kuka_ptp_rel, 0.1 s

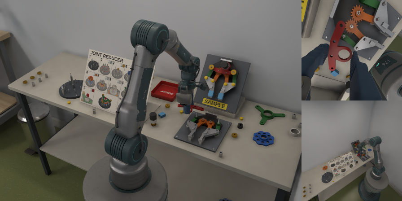R joints -6 21 116 -3 49 -105, 474 41 940, -10 -5 -99, -91 -39 11, 60. Torso joints 143. Base. Camera -538 -680 1911, 59 56 -59, 66 -75 -5

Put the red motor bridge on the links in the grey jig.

PTP_REL {A1 0.77, A2 0.43, A3 -0.76, A4 0.91, A5 0.37, A6 5.47}
GRIP(53.8)
